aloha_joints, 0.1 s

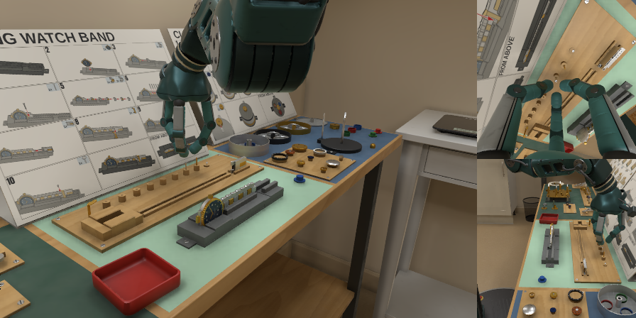R joints 61 29 74 26 -73 138, 365 -425 62, -1 1 -100, -94 34 1, 13, tips 0 -15 152, 13 8 152, -12 7 152. Torso joints 779. Base. Camera 88 206 295, 25 -90 -35, -96 -28 3
[1.072, 0.504, 1.287, 0.459, -1.272, 2.403, 0.09, 0.000, -0.015, 0.152, 0.013, 0.008, 0.152, -0.012, 0.007, 0.152, 0.779, 0.000, 0.000, 0.000]

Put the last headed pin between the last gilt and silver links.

[1.072, 0.498, 1.281, 0.462, -1.245, 2.395, 0.09, 0.000, -0.015, 0.153, 0.013, 0.008, 0.153, -0.014, 0.007, 0.152, 0.779, 0.000, 0.000, 0.000]
